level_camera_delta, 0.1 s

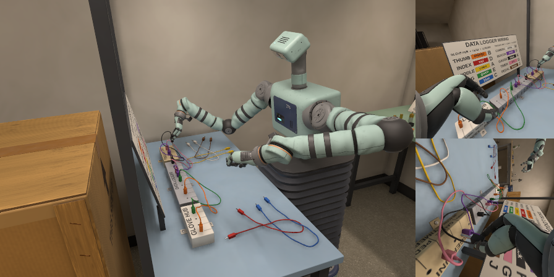R -224 587 1374, -60 78 -17, 27 0 -96, 2, tips 15 30 104, 14 51 105, 6 38 53. L 72 477 847, -19 77 61, 98 21 4, 17, tips 13 -19 104, 12 -60 105, 5 -36 63. Base. Camera 1535, -2 40 92, 100 5 0

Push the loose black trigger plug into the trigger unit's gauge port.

R481515491499497502498t502522491i503479490m500500500 L500500500t500500500i500500500m500500500
